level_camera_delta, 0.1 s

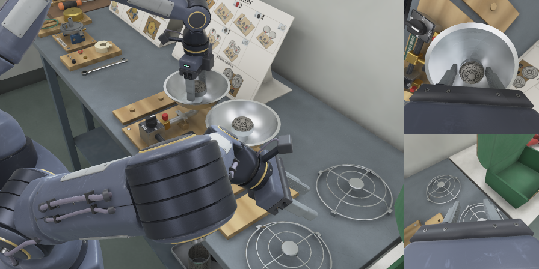R 197 628 536, 79 61 2, 3 -1 -100, 54. L -20 661 968, 0 100 0, 40 0 92, 66. Base. Camera 765, 0 65 76, 100 1 0

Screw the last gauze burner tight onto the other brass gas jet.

R500500500 L500500500501448500500 B500500500
